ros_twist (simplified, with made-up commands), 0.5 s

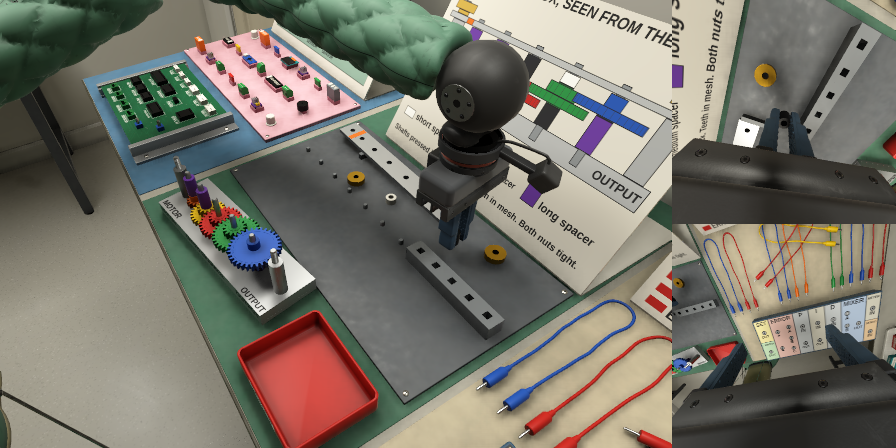R 659 -479 282, 0 0 -100, 0 -100 0, 110. L 755 -130 37, 0 0 -100, -98 -17 0, 14. Camera 421 -437 485, 34 63 -70, 86 -51 -4

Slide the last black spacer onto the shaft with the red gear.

right_twist: {linear: {x: -0.001, y: 0.000, z: 0.001}, angular: {x: 0.00, y: 0.00, z: 0.00}}
right_gripper: {position: 0.110}
left_twist: {linear: {x: -0.131, y: 0.102, z: 0.063}, angular: {x: 0.00, y: 0.00, z: 0.00}}
left_gripper: {position: 0.000}
